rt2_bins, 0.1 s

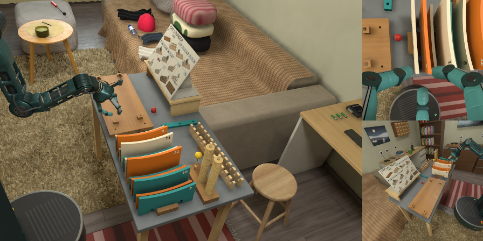R 461 -138 1042, 37 -25 -89, -72 -68 -11, 34, tips 0 -26 152, 22 12 152, -22 12 152. Base. Camera -91 -1140 2014, 53 53 -66, 78 -62 11

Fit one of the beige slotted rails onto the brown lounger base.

0 129 131 128 127 128 128 193 128 128 128 128 128 128 128 128 128 128 128 117
